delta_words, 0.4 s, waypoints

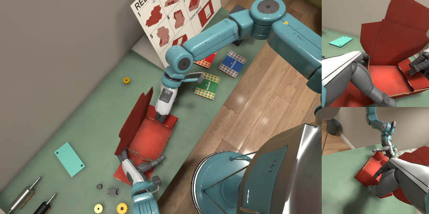R 12 731 215, -5 99 -10, -44 -11 -89, 15, tips 15 27 124, 15 71 125, 6 43 74. L -59 739 88, 38 59 72, 92 -16 -35, 96, tips 22 26 115, 22 -118 117, 4 -119 117. Base. Camera 770, 0 95 32, 100 0 0

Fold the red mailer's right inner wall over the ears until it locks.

R right 2 down 3 away 7 tipnear 2 tipleft 1 close 5t500505500i500501500m500500500 L down 7 tipleft 1t492499500i500501501m500500500
